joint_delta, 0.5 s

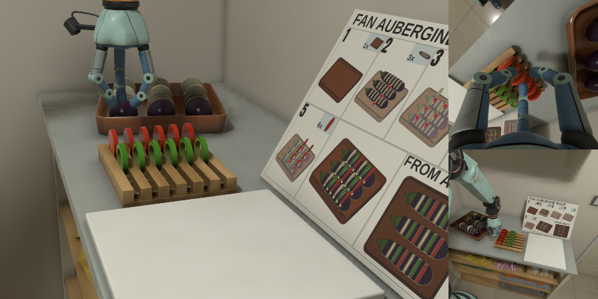R joints 3 22 114 0 39 -27, 428 -25 105, -2 0 -100, 91 41 -2, 26, tips 0 -21 146, 18 10 146, -18 11 147. Torso joints 289. Base. Camera 246 -970 346, 34 88 -33, 93 -36 2

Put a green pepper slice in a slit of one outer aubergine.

R638501518527474573500i500500500m500500500
